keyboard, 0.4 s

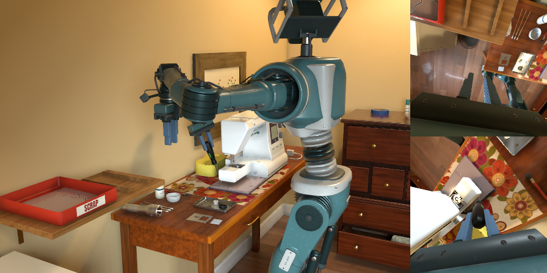R 8 435 1812, 33 94 2, -82 29 -49, 25. L -112 287 1286, 0 100 1, 48 0 88, 24. Base. Camera 1382, 0 21 98, 100 2 0

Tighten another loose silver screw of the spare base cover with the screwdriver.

R> d1 w2 k15 q45 l1 x25
